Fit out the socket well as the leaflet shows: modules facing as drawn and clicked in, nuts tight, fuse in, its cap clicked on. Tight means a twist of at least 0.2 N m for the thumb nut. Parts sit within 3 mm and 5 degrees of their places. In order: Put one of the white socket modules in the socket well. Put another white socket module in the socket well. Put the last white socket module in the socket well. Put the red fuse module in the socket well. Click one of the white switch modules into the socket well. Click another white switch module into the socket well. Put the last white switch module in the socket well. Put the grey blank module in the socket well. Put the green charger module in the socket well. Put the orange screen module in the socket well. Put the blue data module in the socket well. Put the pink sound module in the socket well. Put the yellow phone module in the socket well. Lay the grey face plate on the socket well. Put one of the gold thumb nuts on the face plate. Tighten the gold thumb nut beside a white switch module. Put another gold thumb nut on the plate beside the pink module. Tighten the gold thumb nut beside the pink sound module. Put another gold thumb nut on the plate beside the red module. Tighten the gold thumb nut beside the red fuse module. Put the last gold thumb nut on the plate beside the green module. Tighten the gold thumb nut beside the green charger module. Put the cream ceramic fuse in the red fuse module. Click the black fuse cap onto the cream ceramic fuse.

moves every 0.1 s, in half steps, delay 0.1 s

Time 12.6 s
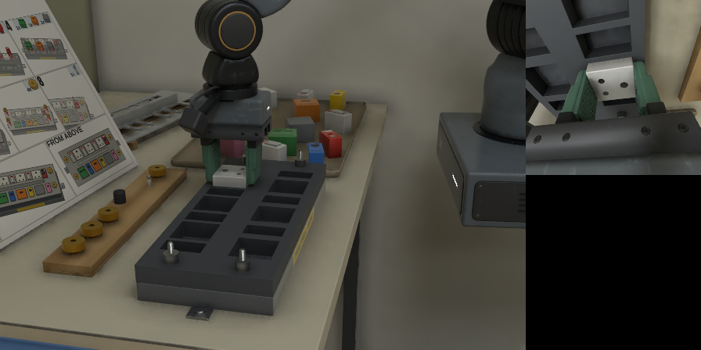C521 R491581470500600500402500522044e553480494

hold
hold
R500486502
R500464504
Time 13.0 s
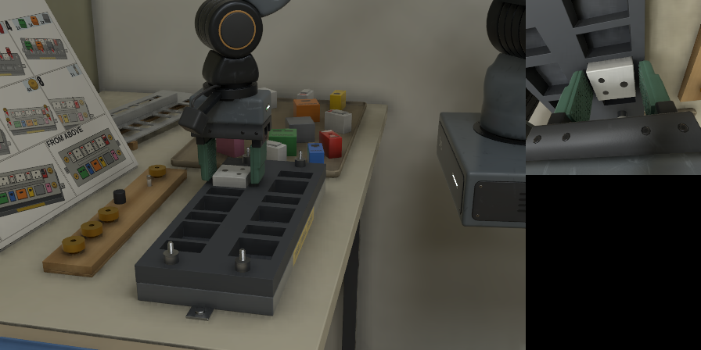C521 R490581470500600500402500522056e554480494

R498454526500504500500
R496460560500510500500
R495474588500528500500
R494488602500552500500
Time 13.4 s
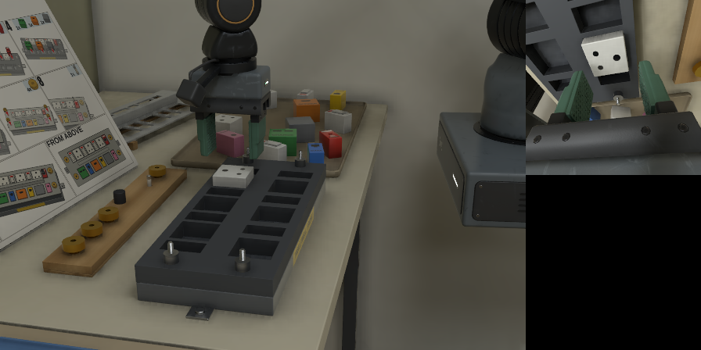C521 R490573477500600500403500525056e557476498

R494498604500570500500
R494502604502578498500
R494500602502582498500
R492500602502584500500
